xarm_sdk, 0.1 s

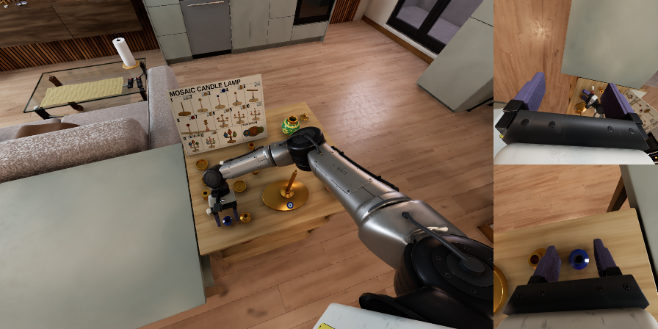R 415 -128 46, -67 31 -68, 42 91 0, 57. L 420 310 445, 0 0 -100, 93 -36 0, 94. Base. Camera 212 -46 749, 40 -36 -84, -66 -75 0
right.set_servo_cartesian([414.5, -128.2, 45.8, -179.8, -47.3, 155.1])
right.set_gripper_position(512)
left.set_servo_cartesian([420.1, 310.4, 444.7, 179.9, 0.0, 68.8])
left.set_gripper_position(850)
base.move(0.0, 0.0, 0.0)

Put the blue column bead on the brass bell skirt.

right.set_servo_cartesian([414.6, -128.0, 33.6, -179.9, -47.1, 155.1])
left.set_servo_cartesian([420.2, 310.3, 444.7, 179.9, 0.0, 68.8])
base.move(0.1, 0.1, 0.0)
